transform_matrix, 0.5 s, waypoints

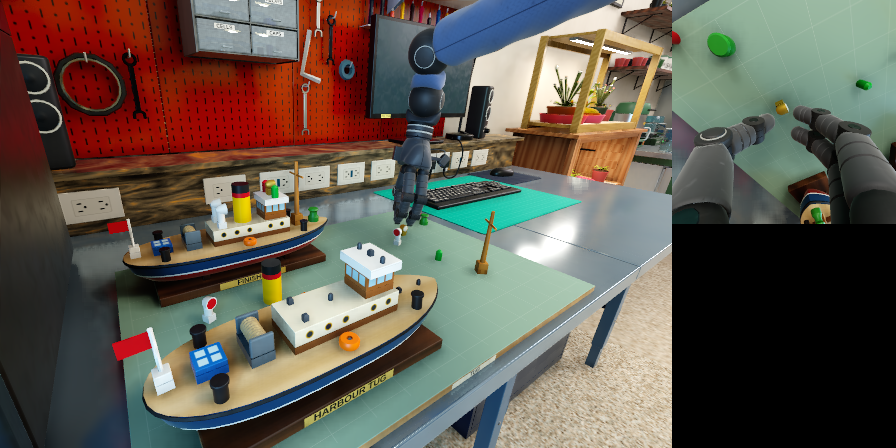R 876 -414 915, -9 20 -98, -92 37 16, 22, tips 0 -23 177, 15 21 178, -15 21 178. Camera 300 76 1174, 82 -44 -36, -47 -88 3
matrix: -0.392 -0.916 -0.088 0.876 -0.907 0.369 0.202 -0.414 -0.153 0.159 -0.975 0.915; gripper: 0.022; thumb: 0.000 -0.023 0.177; index: 0.015 0.021 0.178; middle: -0.015 0.021 0.178

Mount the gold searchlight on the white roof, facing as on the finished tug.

matrix: -0.379 -0.921 -0.089 0.875 -0.913 0.356 0.200 -0.415 -0.153 0.157 -0.976 0.892; gripper: 0.021; middle: -0.015 0.020 0.178
